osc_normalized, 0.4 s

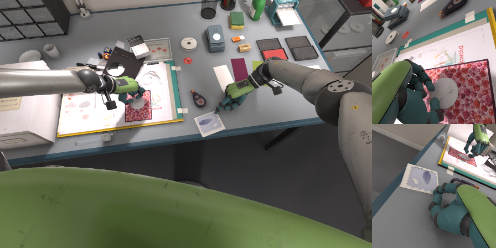R 508 -80 -14, -34 6 -94, -31 93 17, 0, tips 32 78 94, 29 110 121, 6 40 64, -10 38 59, -22 37 55. L 448 312 9, 0 0 -100, -76 65 0, 4, tips 17 -33 106, 18 -61 108, 6 -43 74, -10 -40 66, -22 -39 59. Camera 107 14 681, 39 9 -92, 23 -97 0

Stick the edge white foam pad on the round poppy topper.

[0.000, 0.000, 0.000, 0.000, 0.000, 0.000, 1.00, 0.000, 0.000, 0.000, 0.000, 0.000, 0.000, 0.000, 0.000, 0.000, 0.000, 0.000, 0.000, 0.000, 0.000, 0.000, -0.010, -0.139, 0.189, 0.000, -0.003, 0.266, 0.92, 0.000, 0.000, 0.000, 0.000, 0.000, 0.000, 0.000, 0.000, 0.000, 0.000, 0.000, 0.000, 0.000, 0.000, 0.000]
